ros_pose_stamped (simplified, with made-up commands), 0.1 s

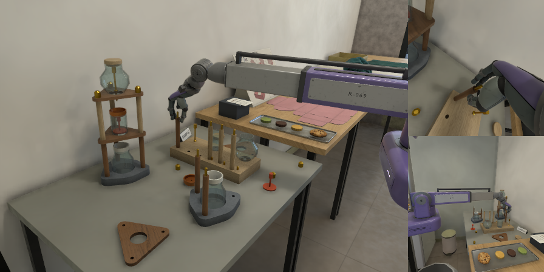R 855 -90 169, 0 0 -100, 94 -35 0, 27, tips 15 27 122, 23 69 123, 6 68 123, -9 31 78, -18 33 70. Base. Camera 355 941 587, 32 -86 -40, -93 -36 2
pose: {position: {x: 0.8555, y: -0.0901, z: 0.1687}, orientation: {x: 0.821, y: 0.571, z: 0.002, w: 0.001}}
gripper: {position: 0.0269}
thumb: {thumb_x: 0.0152, thumb_y: 0.0267, thumb_z: 0.1218}
index: {index_x: 0.0234, index_y: 0.0687, index_z: 0.1225}
middle: {middle_x: 0.0062, middle_y: 0.0683, middle_z: 0.1227}
ring: {ring_x: -0.0086, ring_y: 0.0313, ring_z: 0.0785}
little: {little_x: -0.0183, little_y: 0.0325, little_z: 0.0704}
base: {forward: 0.0000, left: 0.0000, turn_left: 0.000}

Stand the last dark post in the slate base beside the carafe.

pose: {position: {x: 0.8554, y: -0.0902, z: 0.1688}, orientation: {x: 0.821, y: 0.571, z: 0.002, w: 0.001}}
gripper: {position: 0.0185}
thumb: {thumb_x: 0.0152, thumb_y: 0.0316, thumb_z: 0.1218}
index: {index_x: 0.0234, index_y: 0.0643, index_z: 0.1225}
middle: {middle_x: 0.0062, middle_y: 0.0644, middle_z: 0.1227}
ring: {ring_x: -0.0089, ring_y: 0.0306, ring_z: 0.0774}
little: {little_x: -0.0180, little_y: 0.0328, little_z: 0.0710}
